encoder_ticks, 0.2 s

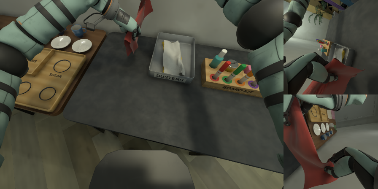R joints 107 29 -65 44 110 -59 -39, 750 -2 247, 57 -6 -82, 18 98 5, 0, tips 15 36 103, 19 46 105, 3 48 105. L joints 87 43 -50 77 126 -79 -52, 614 33 164, 41 -18 -89, 39 92 -1, 0, tips 12 -30 106, 19 -41 105, 1 -41 107. Torso joints 170. Base. Head 0 49. Camera 184 1 465, 47 0 -88, 0 -100 0
3269,2381,1314,2550,3301,1372,1609,0,15,36,103,19,46,105,3,48,105,3033,2538,1473,2929,3484,1150,1452,0,12,-30,106,19,-41,105,1,-41,107,170,0,0,2048,2049,2603

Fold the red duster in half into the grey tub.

3251,2360,1312,2514,3289,1383,1597,0,15,50,97,17,36,101,4,43,103,3060,2516,1440,2881,3513,1116,1515,0,15,-54,96,16,-28,99,4,-32,102,170,0,0,2048,2050,2603
